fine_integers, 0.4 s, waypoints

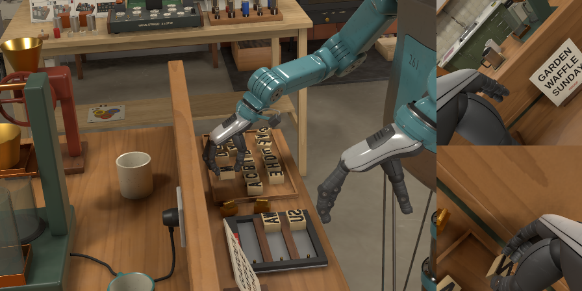R 444 -308 58, 0 0 -100, 99 -14 0, 31, tips 15 24 124, 21 70 125, 4 71 125. L 416 340 312, 0 0 -100, -97 26 0, 96, tips 15 12 123, 21 -106 124, 4 -106 125. Base. Camera 834 1122 853, -23 -87 -44, -96 28 -5
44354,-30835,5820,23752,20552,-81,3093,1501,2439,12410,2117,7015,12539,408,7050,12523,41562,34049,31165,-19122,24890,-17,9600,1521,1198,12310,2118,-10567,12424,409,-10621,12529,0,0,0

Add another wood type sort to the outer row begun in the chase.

43208,-27507,6817,19002,25174,-189,1628,1611,3909,11983,2023,5950,12228,420,6408,12301,41563,34068,31187,-19122,24890,-16,9600,1520,1198,12310,2118,-10567,12423,409,-10621,12529,-12,-11,0
